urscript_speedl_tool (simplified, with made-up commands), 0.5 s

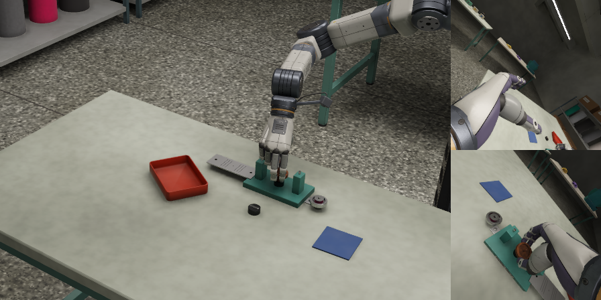R 177 1028 1576, 0 100 0, -23 0 -97, 33, tips 15 23 124, 24 71 125, 5 72 124, -10 40 59, -21 40 54. L 731 797 1220, -95 0 30, 30 7 95, 96, tips 15 12 123, 21 -106 124, 4 -106 125, -13 -107 122, -28 -104 102. Base. Camera 1082, 2 52 85, 100 -4 0

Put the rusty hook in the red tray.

right: speedl(in_tool([0.000, 0.000, -0.037, 0.00, 0.00, 0.00]), a=5)
right: rq_move(206)
right: set_thumb([-0.002, -0.001, 0.002])
right: set_index([0.000, 0.000, 0.000])
right: set_middle([0.000, 0.000, 0.000])
right: set_ring([-0.002, 0.004, -0.004])
right: set_little([-0.001, 0.002, -0.005])
left: speedl(in_tool([0.000, 0.000, 0.000, 0.00, 0.00, 0.00]), a=5)
left: rq_move(0)
left: set_thumb([0.000, 0.000, 0.000])
left: set_index([0.000, 0.000, 0.000])
left: set_middle([0.000, 0.000, 0.000])
left: set_ring([0.000, 0.000, 0.000])
left: set_little([0.000, 0.000, 0.000])
set_base([0.000, 0.000, 0.000])
